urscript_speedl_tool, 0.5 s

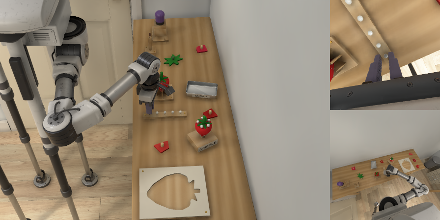R -64 1087 1050, -1 100 2, -26 1 -97, 16. Base. Camera 1133, -1 72 69, 100 1 0

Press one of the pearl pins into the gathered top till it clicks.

speedl(in_tool([0.000, 0.001, 0.009, 0.00, 0.00, 0.01]), a=5)
rq_move(217)
set_base([0.000, 0.000, 0.000])
